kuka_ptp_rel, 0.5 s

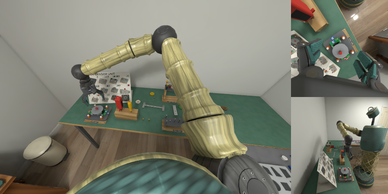R joints 113 15 63 95 -68 -69 63, 728 96 215, 0 0 -100, -14 99 0, 99. Torso joints 675. Base. Head -24 44. Camera 125 -34 727, 66 -30 -69, -41 -91 0

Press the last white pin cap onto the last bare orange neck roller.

END
